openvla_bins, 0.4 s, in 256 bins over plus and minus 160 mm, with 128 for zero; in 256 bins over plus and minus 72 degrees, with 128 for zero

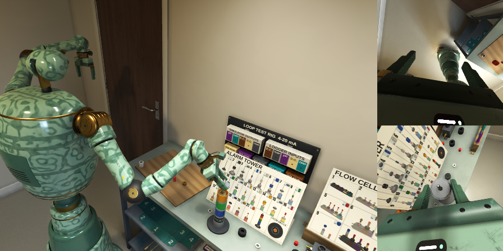R 155 250 990, 62 73 27, -13 45 -89, 49. L -668 -323 1487, -5 88 47, 91 23 -34, 110. Base. Camera 943, 4 -88 -46

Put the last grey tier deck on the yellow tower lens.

127 150 140 128 128 128 107 128 128 128 128 128 128 255 128 128 128
